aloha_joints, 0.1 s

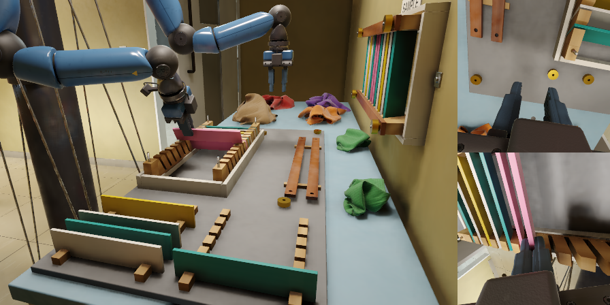R joints -30 -13 104 28 -76 26, 316 37 113, 0 53 -85, 0 -85 -53, 5. L joints 15 18 88 0 -107 -105, 527 338 194, 0 0 -100, -100 0 0, 32. Torso joints 831. Base. Camera 667 -728 328, -28 90 -32, 96 28 -3
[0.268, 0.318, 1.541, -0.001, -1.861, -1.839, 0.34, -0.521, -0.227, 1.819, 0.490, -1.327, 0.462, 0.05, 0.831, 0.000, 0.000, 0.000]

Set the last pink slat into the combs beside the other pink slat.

[0.268, 0.319, 1.541, -0.001, -1.860, -1.839, 0.34, -0.558, -0.203, 1.735, 0.489, -1.255, 0.466, 0.00, 0.831, 0.000, 0.000, 0.000]
